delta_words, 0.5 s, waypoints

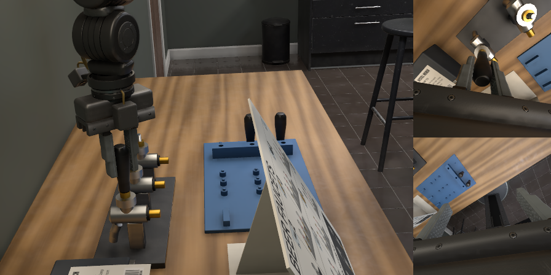R 98 41 1326, 0 100 0, 36 0 93, 110. L -153 387 790, 0 100 0, 83 0 56, 26. Camera 552, -2 40 92, 100 5 0

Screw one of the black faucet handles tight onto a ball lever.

R left 1 L away 1 cw 63 close 26
